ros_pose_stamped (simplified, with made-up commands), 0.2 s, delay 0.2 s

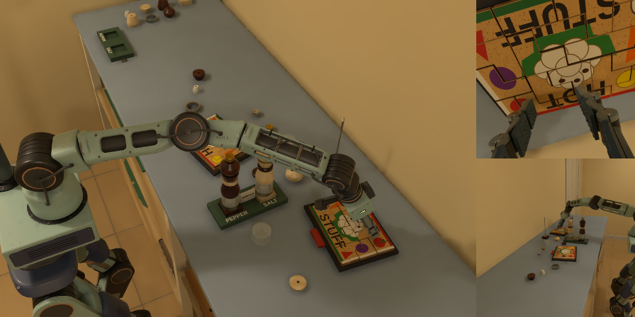R 769 -341 56, 45 -5 -89, 11 99 0, 56. Base. Camera 108 -921 1135, 30 63 -72, 90 -43 0
pose: {position: {x: 0.7694, y: -0.3406, z: 0.0557}, orientation: {x: 0.053, y: 0.971, z: -0.012, w: 0.233}}
gripper: {position: 0.0558}
base: {forward: 0.0000, left: 0.0000, turn_left: 0.000}

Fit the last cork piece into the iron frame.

pose: {position: {x: 0.7463, y: -0.3343, z: 0.1075}, orientation: {x: 0.053, y: 0.976, z: -0.011, w: 0.213}}
base: {forward: 0.0000, left: 0.0002, turn_left: 0.000}
